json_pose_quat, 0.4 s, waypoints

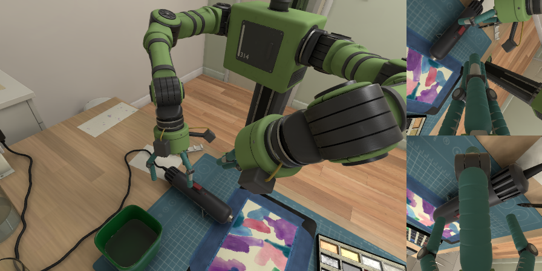R 561 95 77, 10 26 -96, -7 -96 -27, 102. L 558 231 247, -10 -60 -80, -5 -80 60, 2. Camera 801 376 544, -58 -49 -65, -69 71 8
{"right": {"position": [0.561, 0.095, 0.077], "rotation": [0.134, -0.989, 0.040, -0.046], "gripper": 0.102}, "left": {"position": [0.558, 0.231, 0.247], "rotation": [0.317, 0.947, -0.039, -0.038], "gripper": 0.002}}

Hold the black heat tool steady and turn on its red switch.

{"right": {"position": [0.553, 0.092, 0.073], "rotation": [0.128, -0.982, 0.124, -0.057]}, "left": {"position": [0.555, 0.227, 0.231], "rotation": [0.326, 0.934, 0.087, -0.119], "gripper": 0.000}}
